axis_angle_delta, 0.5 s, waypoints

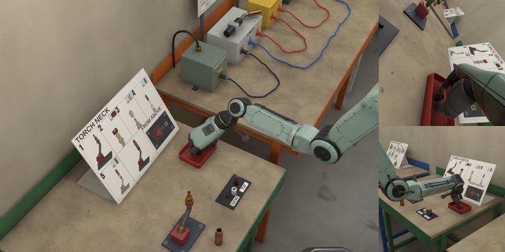R 681 3 27, 32 -14 -94, 51 86 4, 16, tips 19 31 149, 20 79 150, 8 53 78, -13 50 71. Camera 101 1042 1434, 35 -59 -73, -87 -50 -2

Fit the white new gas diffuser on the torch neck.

position: -0.2 0.4 2.7; rotation: 0.61 0.30 -0.73 0.7; gripper: 1.7; thumb: 0.0 -0.1 0.0; index: -0.1 0.2 0.0; middle: 0.0 0.0 1.0; ring: 0.0 -0.2 0.8
